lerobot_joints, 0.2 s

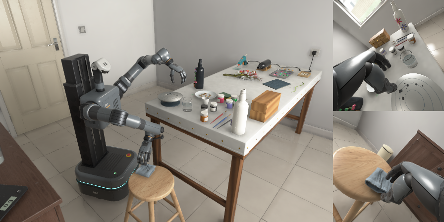R joints 95 41 -112 95 -98 102 -18, 460 -194 499, 0 -24 -97, -2 -97 24, 44, tips 17 16 124, 26 77 125, 6 77 125, -15 77 121. L joints 124 85 -87 110 97 -77 48, 569 208 935, 6 1 -100, -100 7 -6, 52, tips 17 -13 124, 27 -81 125, 6 -81 124, -16 -82 121. Torso joints 272. Camera 975 -1263 1458, -29 85 -45, 95 31 -2
{"right_j1.pos": 94.9, "right_j2.pos": 41.4, "right_j3.pos": -112.2, "right_j4.pos": 95.4, "right_j5.pos": -97.7, "right_j6.pos": 101.6, "right_j7.pos": -18.1, "right_grip.pos": 46, "right_thumb_x.pos": 16.7, "right_thumb_y.pos": 16.4, "right_thumb_z.pos": 123.7, "right_index_x.pos": 26.3, "right_index_y.pos": 76.9, "right_index_z.pos": 124.7, "right_middle_x.pos": 5.6, "right_middle_y.pos": 77.1, "right_middle_z.pos": 124.9, "right_ring_x.pos": -15.3, "right_ring_y.pos": 77.3, "right_ring_z.pos": 120.8, "left_j1.pos": 123.9, "left_j2.pos": 85.2, "left_j3.pos": -87.2, "left_j4.pos": 109.9, "left_j5.pos": 96.8, "left_j6.pos": -76.9, "left_j7.pos": 48.3, "left_grip.pos": 54, "left_thumb_x.pos": 16.7, "left_thumb_y.pos": -12.5, "left_thumb_z.pos": 123.8, "left_index_x.pos": 26.7, "left_index_y.pos": -81.2, "left_index_z.pos": 124.5, "left_middle_x.pos": 5.6, "left_middle_y.pos": -81.5, "left_middle_z.pos": 124.3, "left_ring_x.pos": -15.7, "left_ring_y.pos": -81.8, "left_ring_z.pos": 120.6, "t1.pos": 272.1}

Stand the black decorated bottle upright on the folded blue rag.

{"right_j1.pos": 100.8, "right_j2.pos": 45.4, "right_j3.pos": -114.4, "right_j4.pos": 100.1, "right_j5.pos": -95.4, "right_j6.pos": 99.8, "right_j7.pos": -20.2, "right_grip.pos": 46, "right_thumb_x.pos": 16.5, "right_thumb_y.pos": 15.7, "right_thumb_z.pos": 123.8, "right_index_x.pos": 26.2, "right_index_y.pos": 77.4, "right_index_z.pos": 124.7, "right_middle_x.pos": 5.6, "right_middle_y.pos": 76.9, "right_middle_z.pos": 124.4, "right_ring_x.pos": -14.8, "right_ring_y.pos": 77.6, "right_ring_z.pos": 120.6, "left_j1.pos": 123.9, "left_j2.pos": 85.2, "left_j3.pos": -87.2, "left_j4.pos": 110.0, "left_j5.pos": 96.8, "left_j6.pos": -76.9, "left_j7.pos": 48.4, "left_grip.pos": 55, "left_thumb_x.pos": 16.8, "left_thumb_y.pos": -12.2, "left_thumb_z.pos": 123.8, "left_index_x.pos": 26.3, "left_index_y.pos": -81.8, "left_index_z.pos": 125.3, "left_middle_x.pos": 5.6, "left_middle_y.pos": -81.1, "left_middle_z.pos": 125.1, "left_ring_x.pos": -15.3, "left_ring_y.pos": -82.0, "left_ring_z.pos": 120.6, "t1.pos": 272.7}
